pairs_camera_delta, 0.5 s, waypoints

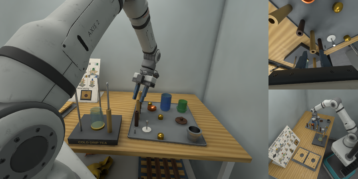R 20 45 678, -30 95 2, 75 25 -61, 36. Base. Camera 414, 2 -93 -37

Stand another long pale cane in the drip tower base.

position x=+0 y=+23 z=+9 rotation rx=+0.1 ry=+0.0 rz=+0.0 | base forward=+0 left=+0 turn_left=+0.0
